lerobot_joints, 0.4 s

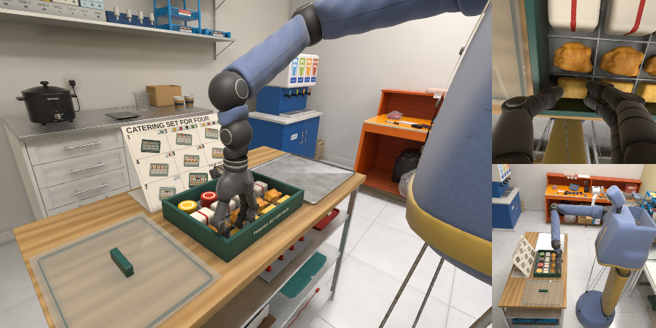R joints 86 16 -117 115 -66 -15 -87, 544 20 56, 0 0 -100, 7 -100 0, 38, tips 0 -30 176, 15 31 178, -15 30 178. Torso joints 863. Base. Camera 132 407 471, 65 -66 -37, -71 -71 3
{"j1.pos": 86.1, "j2.pos": 16.0, "j3.pos": -117.3, "j4.pos": 115.0, "j5.pos": -65.6, "j6.pos": -15.5, "j7.pos": -87.1, "grip.pos": 25, "thumb_x.pos": 0.0, "thumb_y.pos": -30.1, "thumb_z.pos": 176.2, "index_x.pos": 15.2, "index_y.pos": 30.5, "index_z.pos": 178.2, "middle_x.pos": -15.2, "middle_y.pos": 29.7, "middle_z.pos": 178.0, "t1.pos": 863.4, "forward.pos": 0.0, "left.pos": 0.0, "turn_left.pos": 0.0}

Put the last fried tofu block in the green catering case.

{"j1.pos": 86.0, "j2.pos": 16.0, "j3.pos": -117.3, "j4.pos": 115.1, "j5.pos": -65.6, "j6.pos": -15.6, "j7.pos": -86.9, "grip.pos": 31, "thumb_x.pos": 0.0, "thumb_y.pos": -36.1, "thumb_z.pos": 177.3, "index_x.pos": 15.2, "index_y.pos": 32.1, "index_z.pos": 178.4, "middle_x.pos": -15.2, "middle_y.pos": 33.6, "middle_z.pos": 178.3, "t1.pos": 863.4, "forward.pos": 0.0, "left.pos": 0.0, "turn_left.pos": 0.0}
